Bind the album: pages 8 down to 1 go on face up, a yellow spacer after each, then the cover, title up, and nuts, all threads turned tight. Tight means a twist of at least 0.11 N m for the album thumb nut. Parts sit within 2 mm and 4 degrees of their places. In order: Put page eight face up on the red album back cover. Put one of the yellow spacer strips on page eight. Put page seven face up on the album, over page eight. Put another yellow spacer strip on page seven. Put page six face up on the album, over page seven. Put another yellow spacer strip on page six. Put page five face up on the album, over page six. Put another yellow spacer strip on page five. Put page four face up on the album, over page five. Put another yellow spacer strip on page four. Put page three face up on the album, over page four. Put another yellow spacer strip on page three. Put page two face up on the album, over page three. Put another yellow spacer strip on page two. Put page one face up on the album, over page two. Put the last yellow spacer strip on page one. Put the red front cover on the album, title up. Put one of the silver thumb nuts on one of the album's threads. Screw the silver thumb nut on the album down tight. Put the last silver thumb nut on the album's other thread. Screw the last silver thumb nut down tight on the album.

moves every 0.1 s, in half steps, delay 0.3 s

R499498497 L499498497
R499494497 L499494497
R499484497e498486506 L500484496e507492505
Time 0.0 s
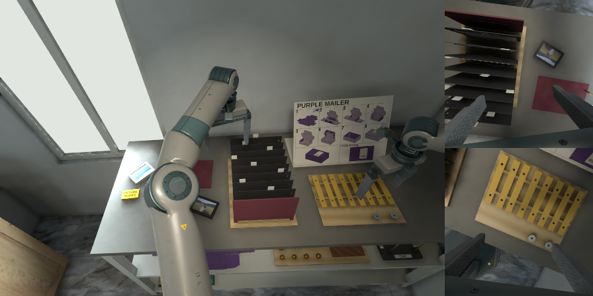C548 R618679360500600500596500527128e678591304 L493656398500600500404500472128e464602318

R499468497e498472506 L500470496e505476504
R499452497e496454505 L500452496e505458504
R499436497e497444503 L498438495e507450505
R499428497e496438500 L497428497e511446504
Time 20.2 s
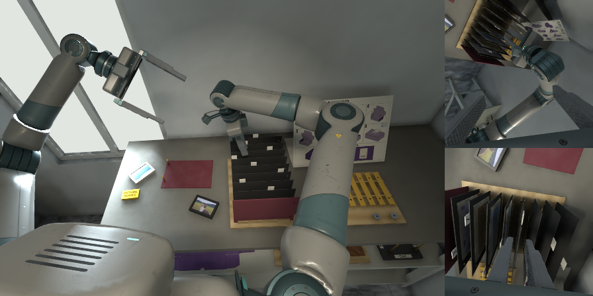C548 R509672405525597496498504600023e566605364 L457598391584552483548445569128e353608348

hold
R503498499
R503498499
hold
hold
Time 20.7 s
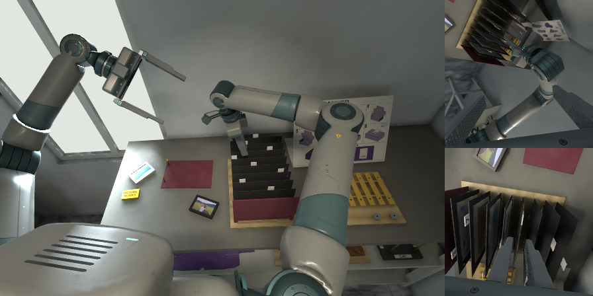C548 R509672405525597496498504600023e566605364 L457598391584552483548445569128e353608348

hold
R506524496
R513550494
R522578494
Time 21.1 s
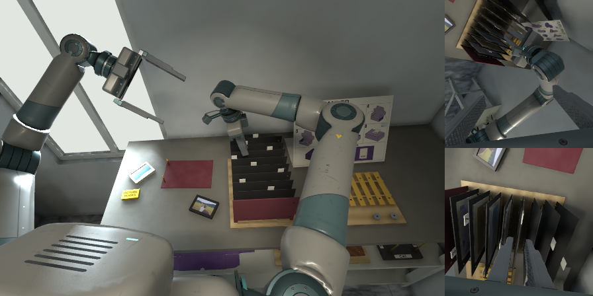C548 R509672405525597496498504600023e566605364 L457598391584552483548445569128e353608348

R526590495
R524588494
R519578495e510540497
R513552494502500501500e503524499
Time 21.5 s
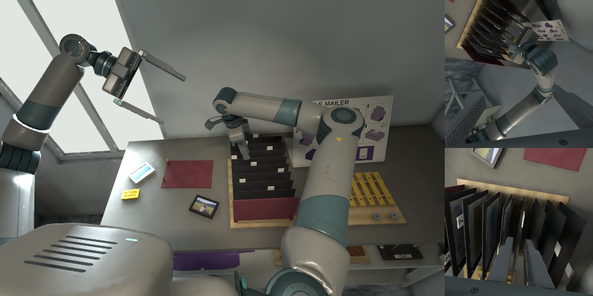C548 R512682404525597496498504600023e568610363 L457598391584552483548445569128e353608348

R508528497
hold
R501500498500500500477
R499498497
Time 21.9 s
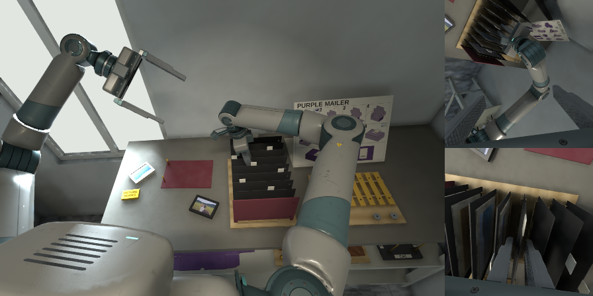C548 R514692404525597496498504600023e570615363 L457598391584552483548445569128e353608348

hold
hold
R500498496500500500500
hold
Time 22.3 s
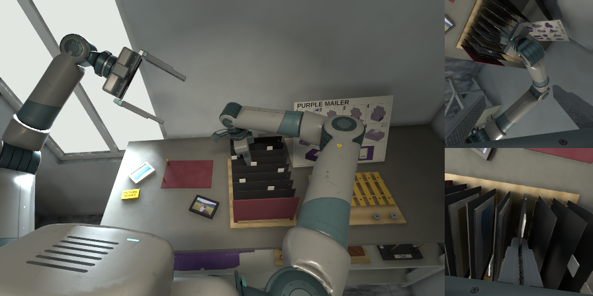C548 R515692404525597497498504600004e570615362 L457598391584552483548445569128e353609348

hold
hold
R498474499 L502508501509506499500
R496450500 L502522505520512497500
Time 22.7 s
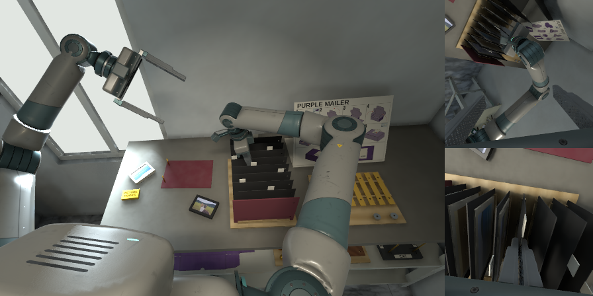C548 R515692404525597497498503600004e570615362 L457598391584552483548445569128e353609348

R491422501 L507538509534520496500
R486402503 L508548514542524493500
R477380504e476436506 L508546514541524495500
R471360504e465410506 L506540511535520494500
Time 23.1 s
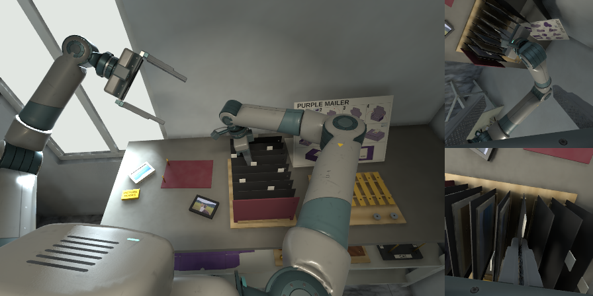C548 R514687404524597497498504600004e570613362 L458601392583553483551440561128e354611349

R464344503e456384502 L504522506
R461338500500498500500e453372494 L502510501512506498500
R459336495500490504500e460376486
R453340488501478513500e473382475
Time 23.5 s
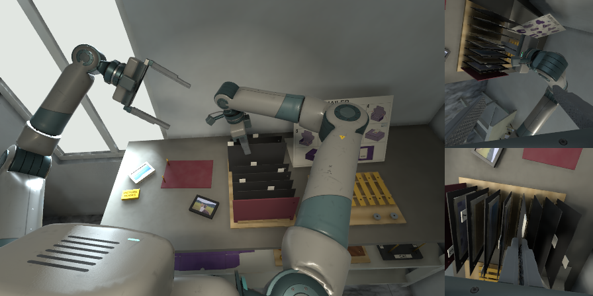C548 R510667406524597497498504600004e566600363 L459608395583553484555428542128e356616350

R449356478505456526500e506414468
R442376467506436539500e536448463
R439394452506418550500e561486464
R436402445506408556500e569508467
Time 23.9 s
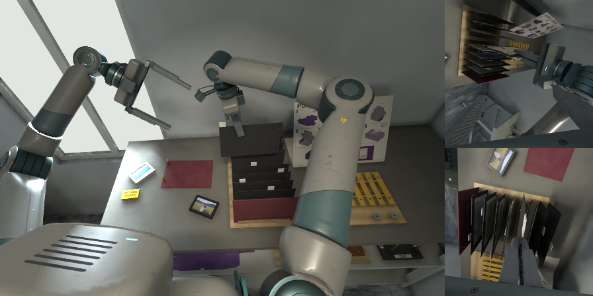C548 R504645405521598499492503600004e563585361 L459608395583553484555427540128e356617350

R434404439507402559500e567524473
R432404437508400561500e557536480
R432402432508398561500e543552493 L499500497
R436402432508400561500
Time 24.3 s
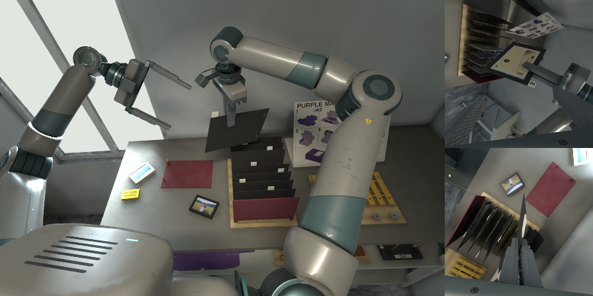C548 R495628398494600506451492587004e570579355 L459608395583553484555427540128e356617350

R442410434508408555500
R452420442507420548500
R463438453504438538500
R473454466502454529500
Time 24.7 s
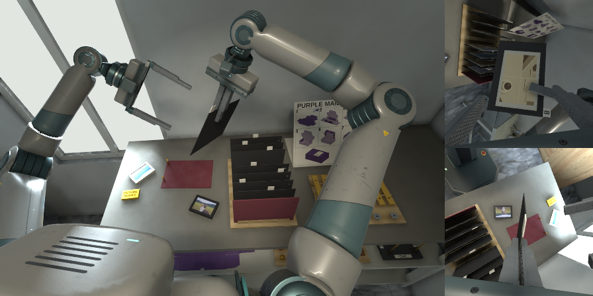C548 R483612387458591496418464544004e579586352 L459609395583553484555427540128e356617350

R483472478502472518500
hold
hold
hold
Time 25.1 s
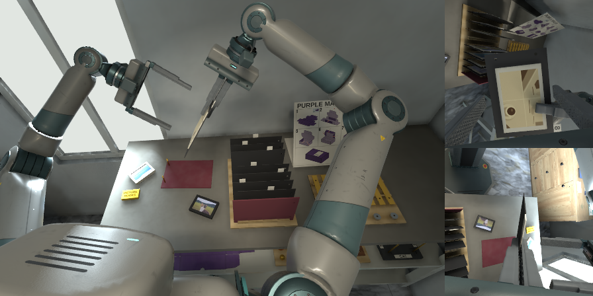C548 R478604381445582483416448518004e578591354 L459609395583553484555427540128e356617350

hold
hold
hold
R497498497 L498496495
R495498496
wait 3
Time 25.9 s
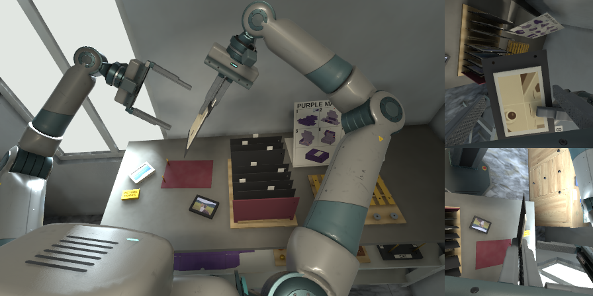C548 R478603381445581482417447516004e578591355 L459609395583553484555427540128e356617350

hold
L517512494
L538524491
L558538489e527520513
L565540487e526522510
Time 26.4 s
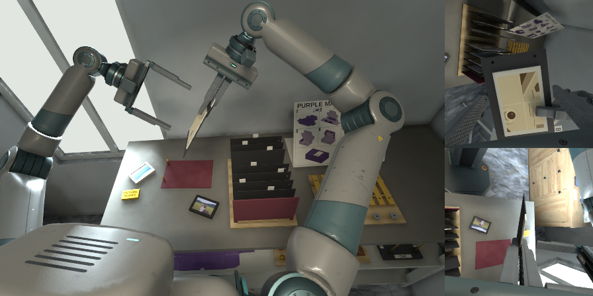C548 R478603381445581482417447516004e577591355 L459608395583553484555427540128e356617350

L556534488
L541526488
L523514492
hold
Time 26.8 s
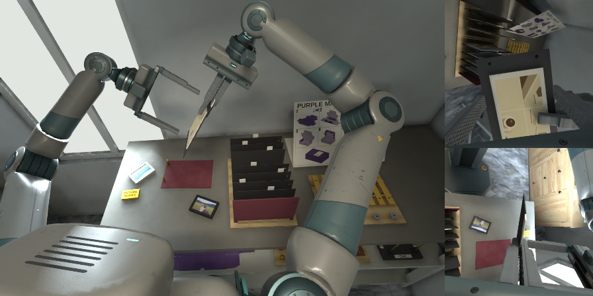C548 R478603381445581482417447516004e577591355 L468614393583553484555427540128e360620351

hold
L501500498500500500473
hold
L500500496500500500500
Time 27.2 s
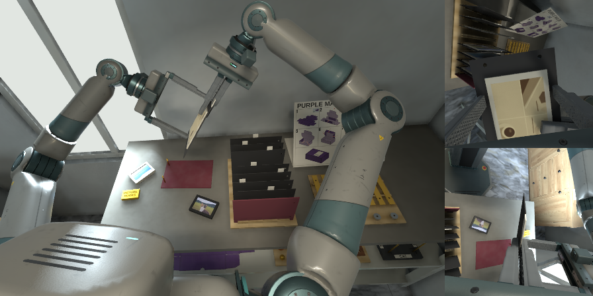C548 R478603381445581482417447516004e578591355 L472617392583553484555427540128e361621352

hold
hold
L499498497
hold
